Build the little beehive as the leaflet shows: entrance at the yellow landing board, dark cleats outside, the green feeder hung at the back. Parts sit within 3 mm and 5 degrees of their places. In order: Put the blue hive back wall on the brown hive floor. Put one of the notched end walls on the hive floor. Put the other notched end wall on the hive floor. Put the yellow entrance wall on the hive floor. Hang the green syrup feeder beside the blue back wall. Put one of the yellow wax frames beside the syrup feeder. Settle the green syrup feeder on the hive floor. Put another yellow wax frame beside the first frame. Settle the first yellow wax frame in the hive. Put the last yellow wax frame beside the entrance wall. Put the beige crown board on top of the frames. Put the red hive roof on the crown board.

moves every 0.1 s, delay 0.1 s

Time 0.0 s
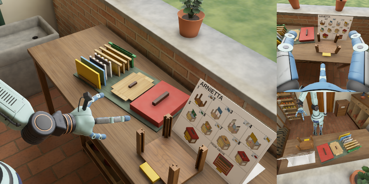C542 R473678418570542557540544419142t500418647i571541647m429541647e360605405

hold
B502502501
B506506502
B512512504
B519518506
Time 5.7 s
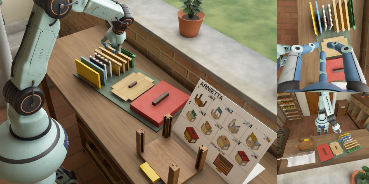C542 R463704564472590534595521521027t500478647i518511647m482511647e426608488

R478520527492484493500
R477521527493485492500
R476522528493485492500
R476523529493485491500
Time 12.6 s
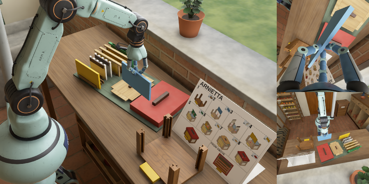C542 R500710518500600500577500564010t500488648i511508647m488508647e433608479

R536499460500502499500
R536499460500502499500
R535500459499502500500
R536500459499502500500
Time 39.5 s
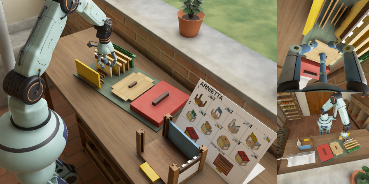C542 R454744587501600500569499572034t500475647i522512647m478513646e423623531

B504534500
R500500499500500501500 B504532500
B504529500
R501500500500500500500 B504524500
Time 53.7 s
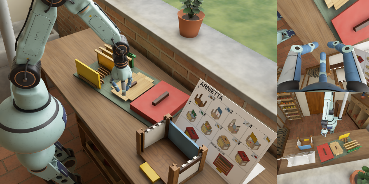C542 R477733518501600499597499475030t500477647i520512647m480512646e421604505

R473500536501481500500
R473500536500481500500
R473500536500481501500
R473500538501481501500
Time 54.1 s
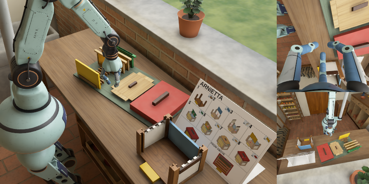C542 R465733534501600499600499504030t500477647i520512647m480512646e416602511

R474500537501481501500
R473501537500480501500
R473501537500480501500
R473500537501481501500
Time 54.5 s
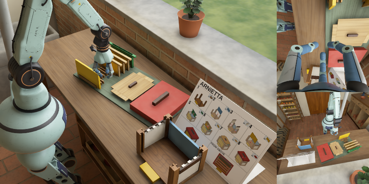C542 R453733550501600499594499533030t500477647i520512647m480512646e412602516

R473500536501481501500
R473500537501481500500
R473501537501481500500
R472502538501482501500
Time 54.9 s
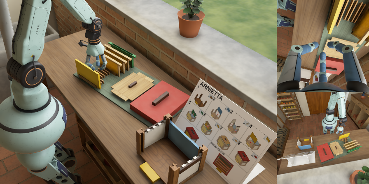C542 R442733567502600500581499558030t500477647i520512647m480512646e408603523

R471504541500483501500
R471509542500488501500
R471515539501494501500
R478521529
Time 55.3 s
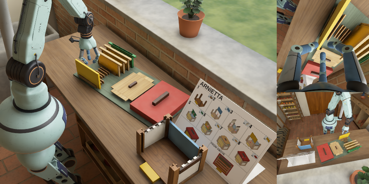C542 R429737584501600499569500572030t500477647i520512647m480512646e406607534

R487523518501499500500
R495518508
R499510502
hold
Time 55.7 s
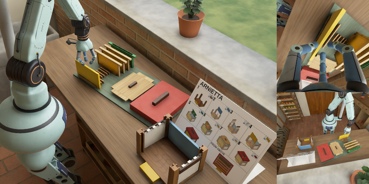C542 R425744589501600500568499573030t500477647i520512647m480512646e407611542

hold
hold
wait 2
R500505501
R500511501500501501500
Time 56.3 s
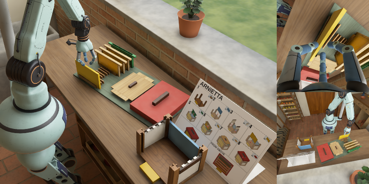C542 R425744589501600500569499573030t500477647i520512647m480512646e408612542

R500514500
R500512500
R500510500
R500508500
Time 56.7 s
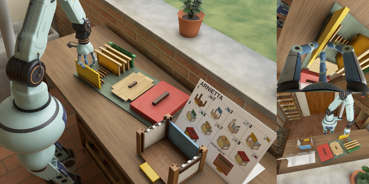C542 R425750589500600500569500572030t500477647i520512647m480512646e409615545

R500506500
R500503500
hold
hold
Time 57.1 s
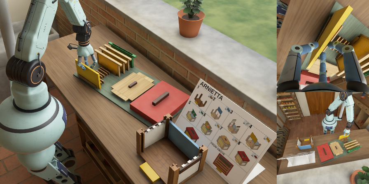C542 R425752589500600500569500572030t500477647i520512647m480512646e410616546

Rt500514500i492495499m508495500
hold
Rt500512500i493496500
Rt500508499i495497500m506497500
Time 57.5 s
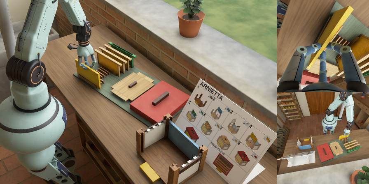C542 R425752589500600500569500572016t500487648i514510647m485509647e410615546

Rt500512497i494494499m508494498
Rt500516495i492491498m510491497
Rt500518492i492488495m510488495
Rt500520489i491485493m509485493
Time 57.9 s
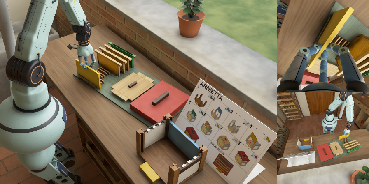C542 R425752589500600500569500572011t500490649i512510649m489510648e410615546

Rt500521486i494484492m507483492
hold
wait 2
R500493500
R500485500
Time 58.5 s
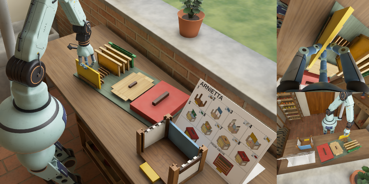C542 R425752589500600500569500572011t500489648i512509647m489509648e410615546

R500474500
R500465500
R500456500
R501449500
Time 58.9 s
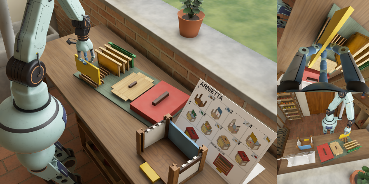C542 R425739589500600500569500572011t500489648i512509647m489509648e405608536

R503447496
R507449489
R516463475
R524477461
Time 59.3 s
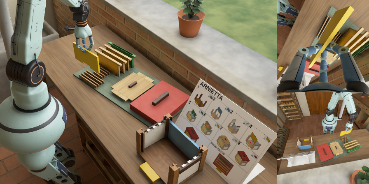C542 R428717586501600501569499572011t500489648i512509647m489509648e400600521

R528487454499501500500
R529492452499502500500
R529496451499502500500
R529498451499502500500
